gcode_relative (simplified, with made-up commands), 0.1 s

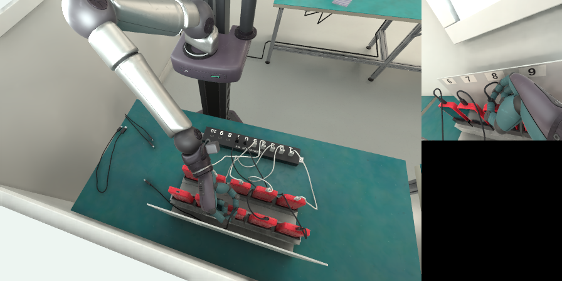R 603 277 198, 8 84 -53, 100 -8 2, 0, tips 18 36 106, 19 53 108, 7 45 63, -10 42 56, -21 42 51. Base. Camera 678 256 754, -42 -18 -89, -28 96 -6

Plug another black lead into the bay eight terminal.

G91 G1 X-0.6 Y0.0 Z0.2 A0.5 B-1.6 C0.1 S0.0
